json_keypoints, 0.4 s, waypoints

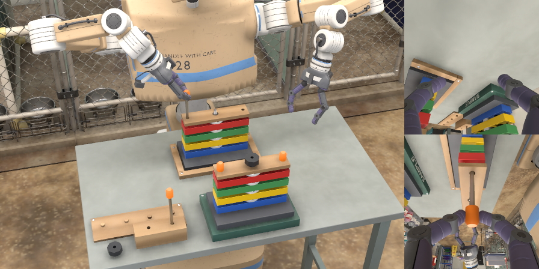R 320 -85 1115, -2 57 -82, -100 0 2, 12, tips 0 -14 145, 0 15 146. L 346 275 995, 23 -33 -91, 82 58 0, 70, tips 0 44 146, 0 -43 147. Base. Camera 1748 -357 2168, -75 17 -64, 22 97 -1
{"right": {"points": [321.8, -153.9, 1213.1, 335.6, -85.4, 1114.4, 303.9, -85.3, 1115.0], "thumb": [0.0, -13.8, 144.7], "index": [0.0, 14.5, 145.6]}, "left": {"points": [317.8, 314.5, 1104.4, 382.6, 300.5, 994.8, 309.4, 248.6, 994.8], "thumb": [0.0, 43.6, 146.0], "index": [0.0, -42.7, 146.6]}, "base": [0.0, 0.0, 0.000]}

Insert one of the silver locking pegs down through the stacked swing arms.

{"right": {"points": [321.5, -154.4, 1158.4, 329.5, -85.8, 1059.7, 309.5, -85.8, 1060.1], "thumb": [0.0, 12.6, 130.3], "index": [0.0, -24.4, 120.7]}, "left": {"points": [317.8, 314.4, 1104.4, 382.5, 300.4, 994.8, 309.5, 248.7, 994.9], "thumb": [0.0, 43.1, 146.6], "index": [0.0, -42.5, 147.1]}, "base": [0.2, 0.2, 0.000]}
